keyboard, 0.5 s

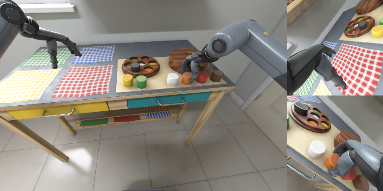R 212 325 457, 0 100 -1, -18 1 98, 51, tips 17 13 124, 27 81 125, 6 80 125, -13 40 66. L -332 245 469, 0 100 0, -42 0 -91, 96, tips 17 13 122, 29 -106 123, 6 -107 125, -18 -107 121. Base. Head 0 45. Camera 1152, 0 71 71, 100 0 0

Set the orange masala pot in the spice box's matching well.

R> x21 thumb 0 -2 0 index -2 -8 0
